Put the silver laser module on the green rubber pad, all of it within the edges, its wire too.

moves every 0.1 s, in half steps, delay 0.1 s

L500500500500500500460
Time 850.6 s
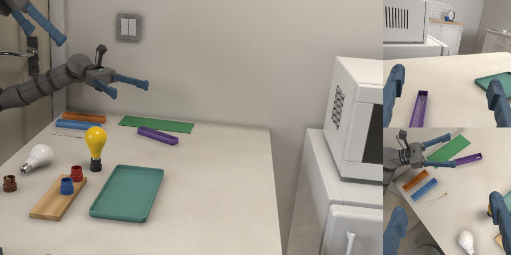C520 R408561568541573554577503437124e378555461 L460608618578507438437501422124e332637658

L500496500507498490460
L500488500518494476460
L495474497531488456500
L491458492538484437460
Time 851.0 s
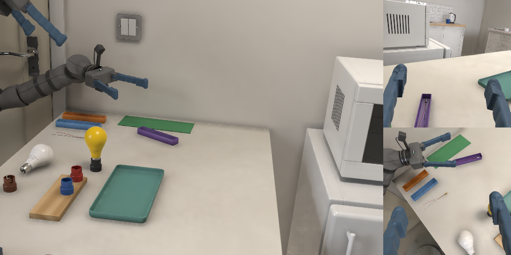C520 R408561568541573554577503437124e378555461 L460607618579504439439511421108e332637658

L482436488539478425460
L475416484532472416468e458510477
L464402483506482426500e470508467
L456394485475502443500e489506453
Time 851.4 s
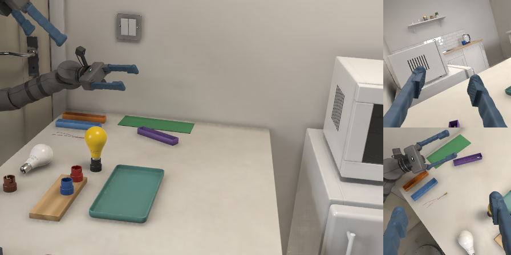C520 R408561568541573554577503437124e378555461 L457595615583479449464551422054e325639656

L459398493450524469500
L466416499433540492500
L480440504426548511500
L491460507424550524500
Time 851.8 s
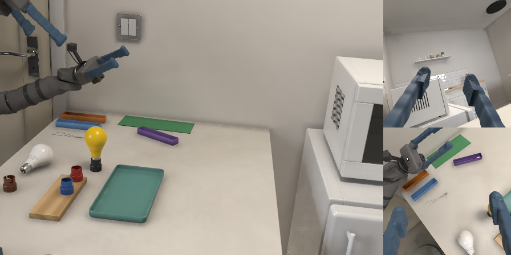C520 R408561568541573554577503437124e378555461 L450579614571452449460532414052e324639649

L498472509424550534500
L505482509426548540500
L511490509427544544500
L517498508428540545500
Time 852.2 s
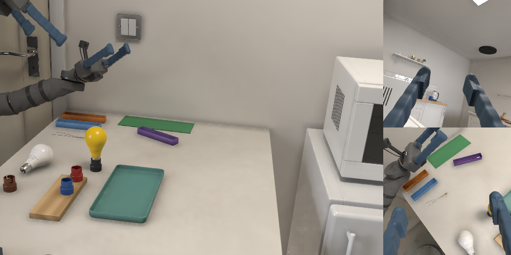C520 R408561568541573554577503437124e378555461 L450575616567443453434483426052e327639646

L521504509426536548500
L526512511424532548500
L530518512422528549500
L532524512421524550500
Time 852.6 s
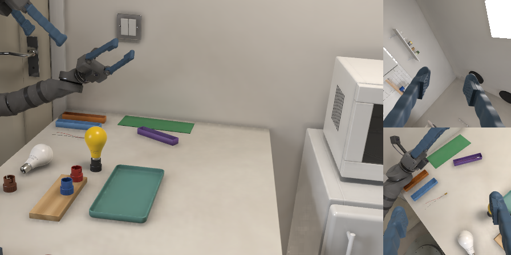C520 R408561568541573554577503437124e378555461 L454575617574444463433437460052e326639645

L533530515420518548500
L534538517418514546500
L538546516418510546500
L540552516416508547500
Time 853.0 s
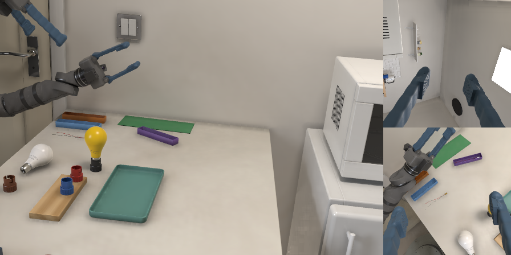C520 R408561568541573554577503437124e378555461 L461582620587455482456411511052e326639644

L542560517419504550500
L544570515422500555500
L543580513428500562500
L544588508432500569500
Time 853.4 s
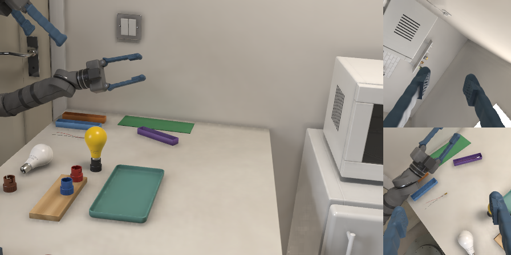C520 R408561568541573554577503437124e378555461 L467591623597475495481416550052e328639645

L540596503440504575500e561484518
L535600498446508580500e573478515
L526602497453514584500
L517602493458518587500
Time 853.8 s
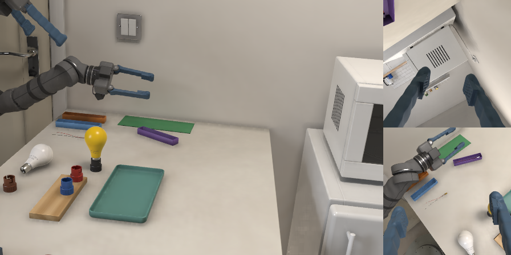C520 R408561568542573554577503436124e378555461 L474608624598517495515439578052e337636647

L507600490461522588500
L499596488461524588500
L490582488462524577500
L487562489468520563500
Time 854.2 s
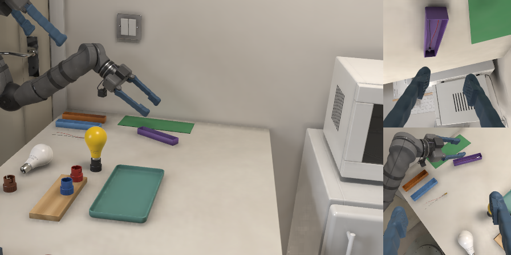C520 R408561568542573554577503436124e378555461 L476626622576560474548476584052e352630647

L485540492477512544500
L491520496488506524500
hold
L500502500
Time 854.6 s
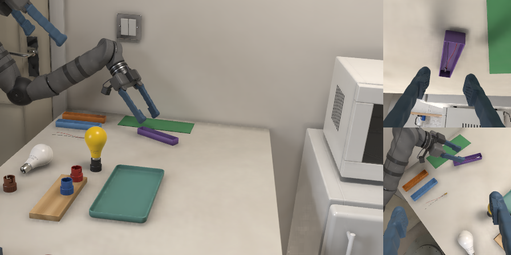C520 R408561568542573554577503437124e378555461 L474632621557572460557500582052e362624647

hold
hold
L506518498
L509536495
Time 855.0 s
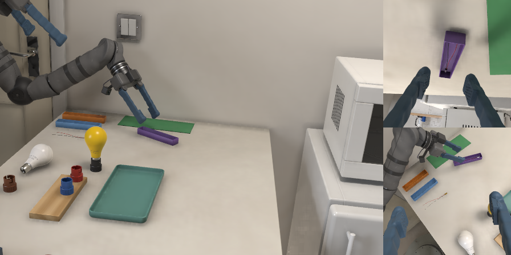C520 R408561568541573554577503437124e378555461 L474632621557572460557500582052e362624647

L509554495500498500500
L507556496
L506546498
L502534499
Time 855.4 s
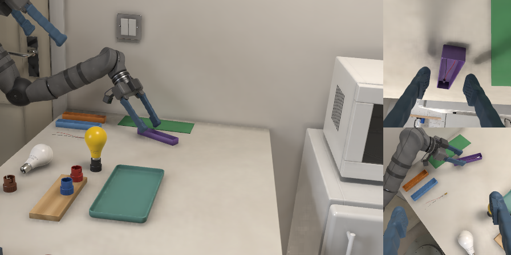C520 R408561568541573554577503437124e378555461 L475641620557572461557500582052e361625647

L500518500
hold
L500502500
L502500499500500500460
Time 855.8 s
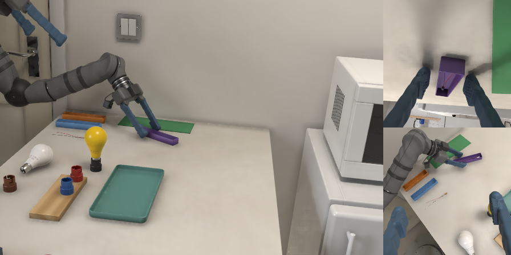C520 R408561568541573554577503437124e378555461 L476644620557572461557500582052e359626647

L500500500500500500460
L500500500500500500460
L500500500500500500460
L500500500500500500471
hold
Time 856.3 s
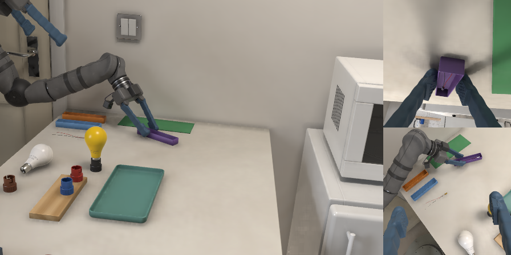C520 R408561568541573554577503437124e378555461 L476644620557572461557500582029e359626648

L500498500
L500492500
L500482500e506496492
L501470498
L500462494
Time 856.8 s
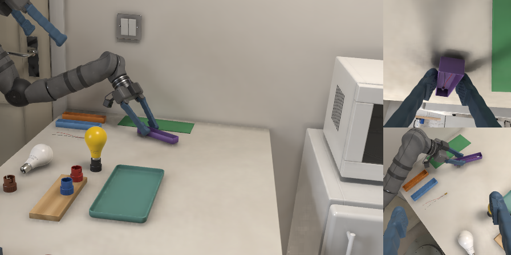C520 R408561568541573554577503437124e378555461 L476642620557572461557500582029e360625647

L499458490500496500500
L498460484
L496466478500494500500
L498474478500494500500
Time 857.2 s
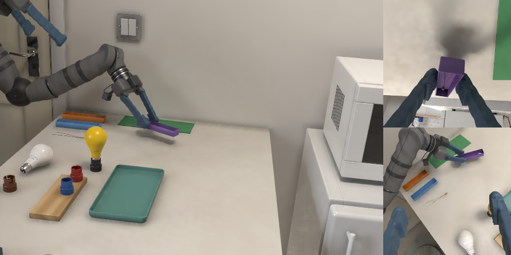C520 R408561568541573554577503437124e378555461 L475635618558572462555500583029e361624645

L498484484
hold
hold
hold
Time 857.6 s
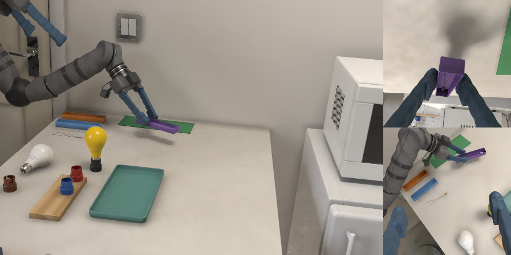C520 R408561568541573554577503437124e378555461 L475633616559572463553500585029e362624643

L521490492515498494500
L543480484532500487500
L562470476554508478500
L568468476568520476500
L565468481575532479500
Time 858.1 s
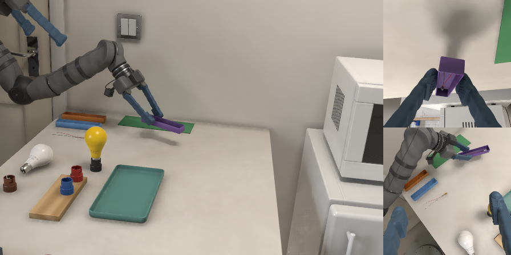C520 R408561568541573554577503436124e378555461 L481630613563573474553483583029e366621642

L560468485575542485500
L551472490574548489500
L546474493571550494500
L542478494570554497500
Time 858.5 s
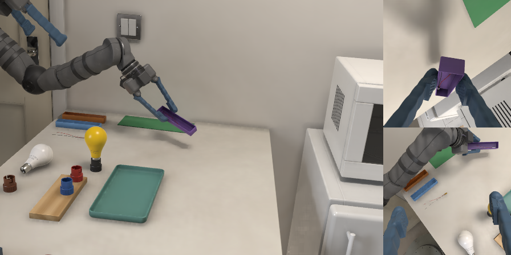C520 R408561568542573554577503436124e378555461 L492625610567573493565445552029e377611644

L541478497568554499500
L537480500567558502500
L535480500566558504500
L534482503564560505500
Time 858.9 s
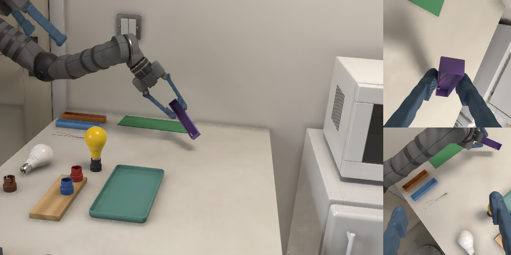C520 R408561568542573554577503436124e378555461 L499621609567574502574433502029e386600646

L534482503562560505500
L532482503562562505500
L530482504560562508500
L529484506560564508500
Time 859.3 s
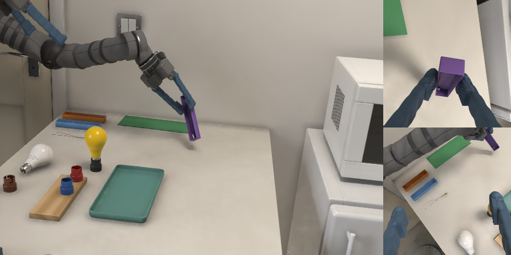C520 R408561568542573554577503436124e378555461 L505618610567574506567444451029e392589647

L529484506560564508500
L529484508560566508500
L527482509559566508500
L528482511557566511500
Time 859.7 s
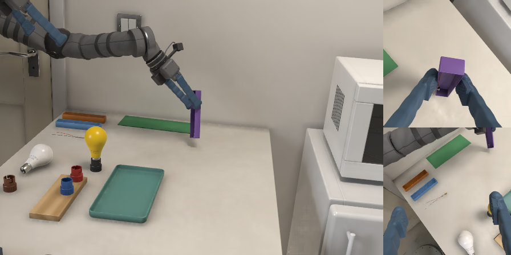C520 R408561568542573554577503436124e378555461 L510615611566575509542473414029e396580647

L527482513557564509500
L524486512548556507500
L517490510537544506500
L510494507522526504500
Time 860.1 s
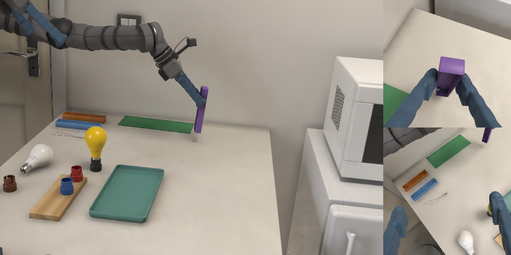C520 R408561568541573554577503436124e378555461 L515612613565575509506506400029e398571645

hold
hold
hold
hold
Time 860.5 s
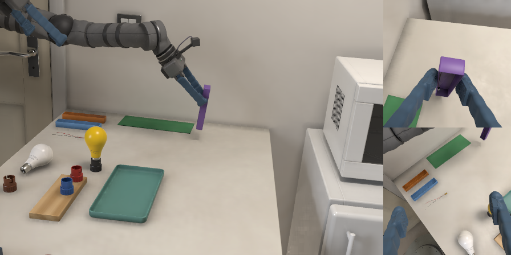C520 R408561568541573554577503437124e378555461 L516611614565576509495516401029e399569644

Le499508496
L499500498e497516488
L499500498e494524479
Le493526475
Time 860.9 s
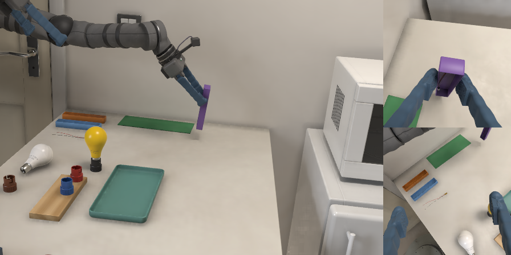C520 R408561568541573554577503437124e378555461 L516611614565576509495516401029e399570643

Le492526473
Le492524471
Le492522471
Le491518469
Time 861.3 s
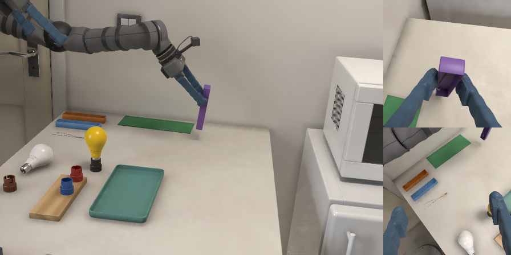C520 R408561568541573554577503437124e378555461 L516611614564576508494516401029e397574639

hold
hold
hold
hold
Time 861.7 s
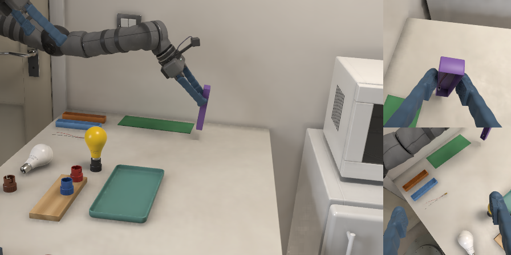C520 R408561568541573554577503437124e378555461 L516612614565576509495516401029e396576635

hold
L502496499499500498500e498502492
L504492499e495504483
L503492497e494506473
Le493506467
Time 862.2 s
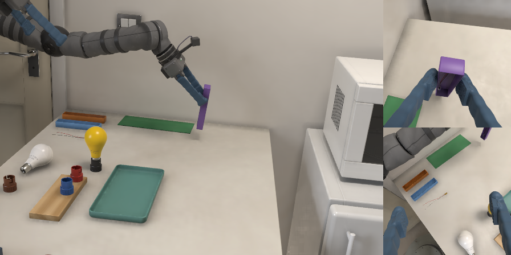C520 R408561568541573554577503437124e378555461 L516611614565575509495516401029e396577634

L500504500e490508465
L497508503e491508469
L497508503e494508479
hold
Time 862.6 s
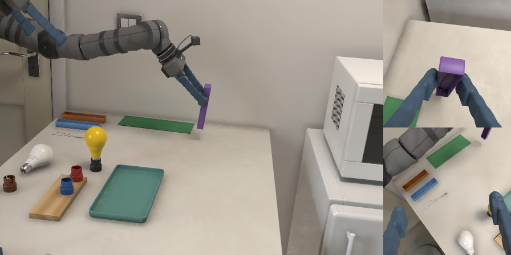C520 R408561568541573554577503436124e378555461 L517611613565575508495515401029e395578628

hold
hold
L488502518501500498500
L475502536500502494500e476574534
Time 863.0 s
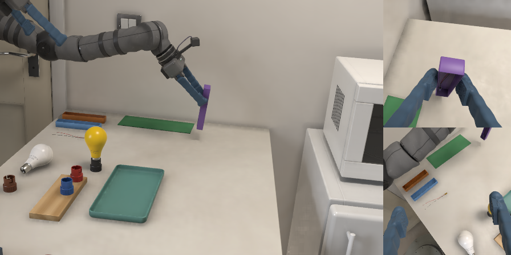C520 R408561568541573554577503437124e378555461 L516611614565575509495516401029e394578627

L457508562499502488500e460614565
L447510575497504482500
L440516581494504479500
L439518584492502477500
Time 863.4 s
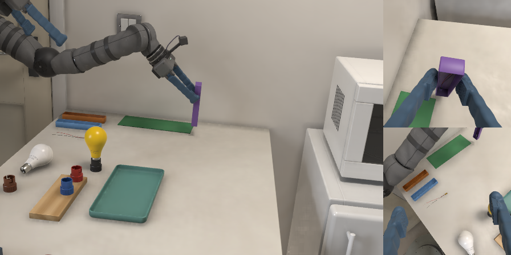C520 R408561568541573554577503437124e378555461 L509612624571570507495515401029e388594635

L441520585489498476500
L444524580489498474500
L449526571488498472500
L455526561488498472500e416566584
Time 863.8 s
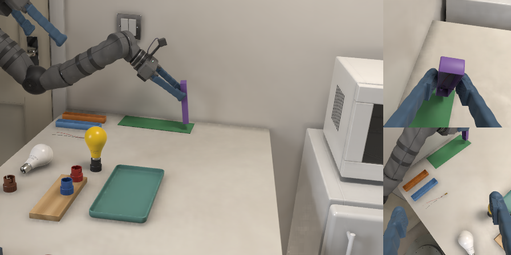C520 R408561568541573554577503437124e378555461 L499616639581559503497510400029e375613647

L461526546489498474500e422552578
L464524535489498474500e426544563
L471522521493500475500e430540539
L475518513497500474500e435534527
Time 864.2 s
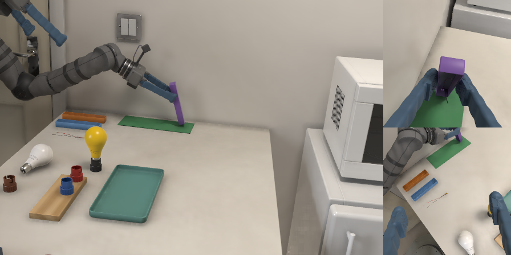C520 R408561568541573554577503437124e378555461 L492620646589546501499503400029e361624660

L477514508499500473500e442528529
L476512505501500473500e447520534
L480510504502500477500e453518526
L482508503502500479500e461516515
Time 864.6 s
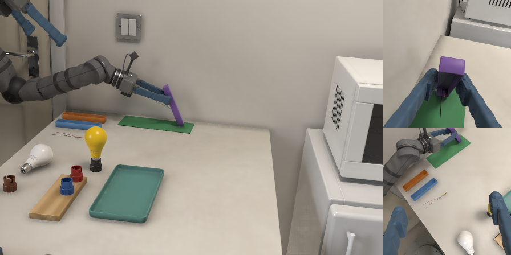C520 R408561568541573554577503437124e378555461 L488623647595530501500502400029e348630666

Le474510505
L493502504
hold
L499500504
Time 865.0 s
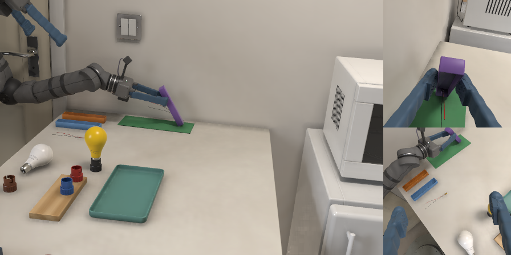C520 R408561568541573554577503437124e378555461 L486624647597525501500503400029e345631666

hold
hold
hold
hold
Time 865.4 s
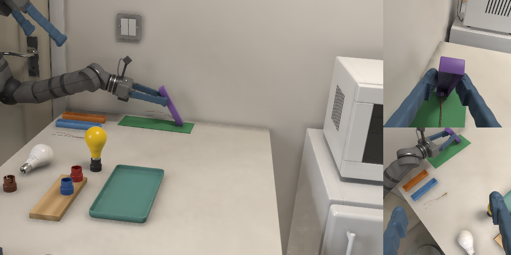C520 R408561568541573554577503437124e378555461 L486624647597524501500503400029e345631666

hold
hold
hold
hold
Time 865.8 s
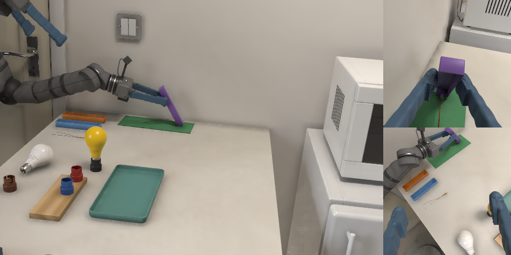C520 R408561568541573554577503437124e378555461 L486624647597525501500503400029e345631666

hold
hold
hold
hold
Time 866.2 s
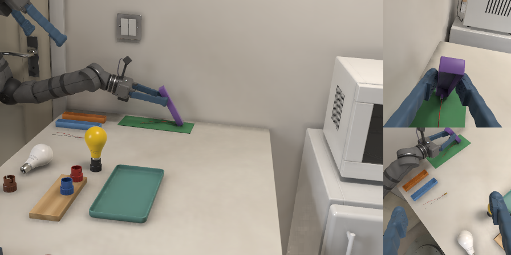C520 R408561568541573554577503437124e378555461 L486624647597525501500503400029e345631666

hold
hold
hold
hold
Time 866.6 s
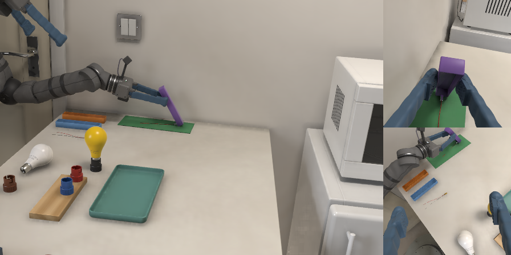C520 R408561568541573554577503437124e378555461 L486624647597525501500503400029e345631666

hold
L506498498500496500500
L514496492500490500500
L522490481500488500500
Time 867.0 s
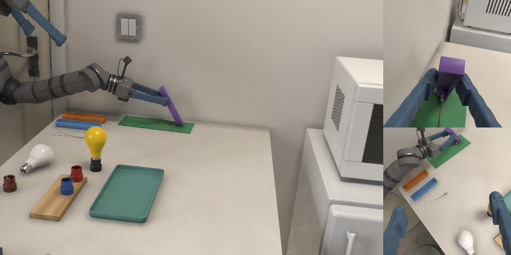C520 R408561568541573554577503437124e378555461 L487624647597524502501503400029e345631666

L523484473498488499500
L510480468480494497500
L496478466461500494500e495506466
L482474457438508493500e479512479
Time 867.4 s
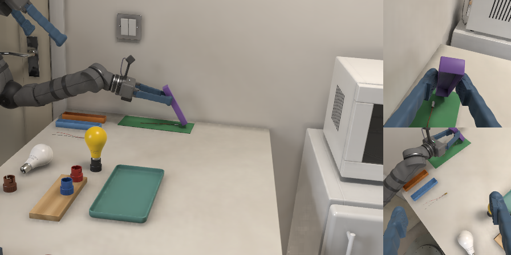C520 R408561568541573554577503436124e378555461 L490621642597524506507497400029e349631657

L473472447421512493500e472514483
L467472435412516496500e471514485
L466470431409516501500e474512489
L463474427408520505500e477510492
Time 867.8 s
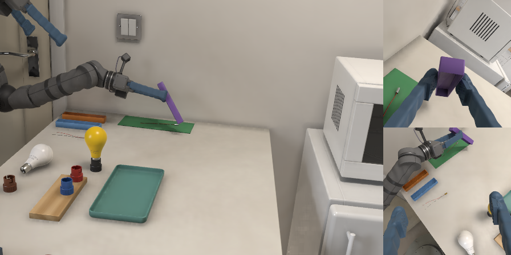C520 R408561568541573554577503437124e378555461 L485616633597520489500452413029e345633653

L463476429408520512500
L464482431409522517500
L465486437413522523500
L465490443415524530500e494502508
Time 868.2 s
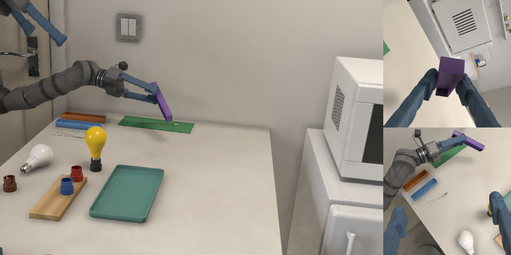C520 R408561568541573554577503437124e378555461 L479612621594515468497412452029e341635651

L467496449417524536500e500500506
L468500455419524544500e505498503
L470504461422520549500
L472506466428518556500
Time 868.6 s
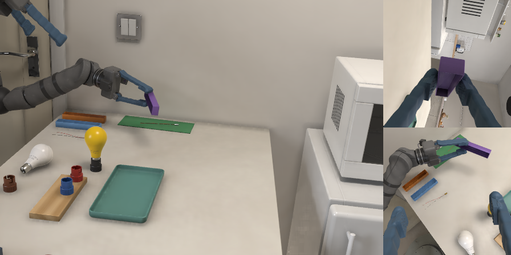C520 R408561568541573554577503437124e378555461 L473612612585513448516401500029e340635651

L475512472433514563500
L481518478439506569500e525490499
L485524485447500575500e529488494
L492532494454490580500e533486491
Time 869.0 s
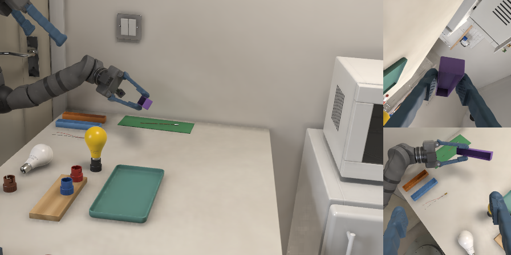C520 R408561568541573554577503437124e378555461 L469614607574520436551422535029e343634652

L499538504461482584500e540482493
L509548516470472585500e548478493
L516556527478464585500e554474491
L527568542487454580500e559470487
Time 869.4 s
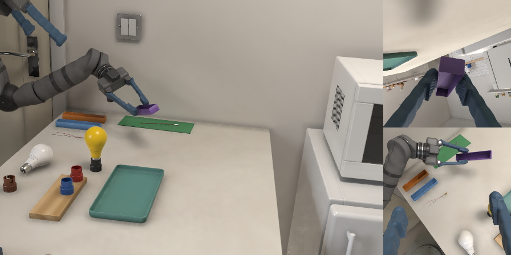C520 R408561568542573554577503436124e378555461 L469621608566541437575465556029e349632650

L535572557496448574500e562466483
L533566559505450561500
L527554553507458546500
L516550533505474526500
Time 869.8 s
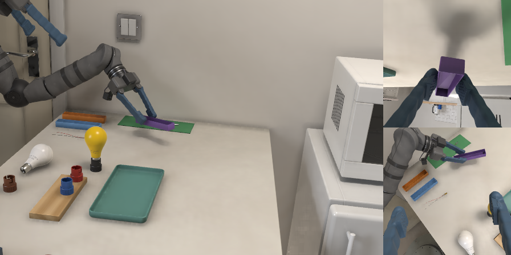C520 R408561568542573554577503436124e378555461 L474633617559566454563497577029e359626647

L509550516503486512500
L503546503
L500538500
L500526500
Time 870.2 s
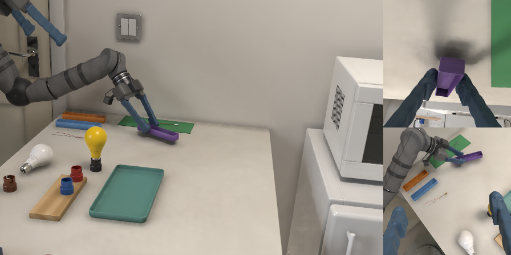C520 R408561568541573554577503437124e378555461 L476642620557572461556500583029e360625647

L498518501
L500508500
hold
hold
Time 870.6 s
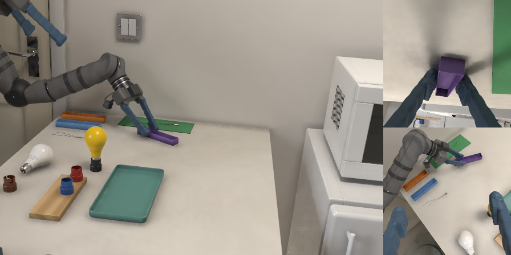C520 R408561568541573554577503437124e378555461 L476644620557572461556500583029e359626647

L500502500500500500523
hold
hold
hold
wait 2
